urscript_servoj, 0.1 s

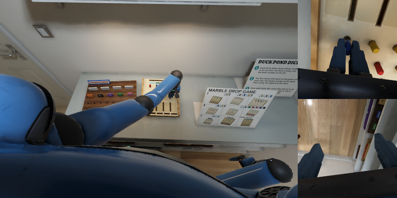R joints 55 -12 123 0 -112 0, 235 -438 127, 0 0 -100, 82 58 0, 94. L joints -21 40 42 0 -83 36, 614 7 78, -1 0 -100, -26 97 0, 12. Torso joints 767. Base. Camera 94 20 876, 48 15 -87, 30 -95 0
servoj([0.9630, -0.2051, 2.1517, 0.0025, -1.9484, -0.0068]) # right
rq_move(0) # right
servoj([-0.3698, 0.7042, 0.7398, 0.0054, -1.4474, 0.6310]) # left
rq_move(221) # left
set_torso([0.767])
set_base([0.000, 0.000, 0.0000])

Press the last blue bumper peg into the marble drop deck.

servoj([-0.3724, 0.7147, 0.6836, -0.0003, -1.3952, 0.6344]) # left
rq_move(254) # left
set_base([0.000, 0.000, 0.0002])
